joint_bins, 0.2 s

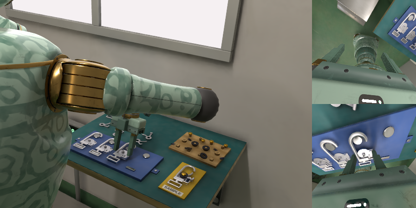R joints 73 55 -86 112 118 -101 107, 371 -234 36, -28 9 -96, -33 -95 0, 47. L joints 128 29 -113 135 126 -79 121, 319 99 199, 0 0 -100, 1 -100 0, 110. Torso joints 304. Camera -477 -493 629, 89 16 -42, 21 -98 6

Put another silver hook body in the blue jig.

130 137 127 157 95 132 150 140 128 128 128 128 128 128 128 255 128
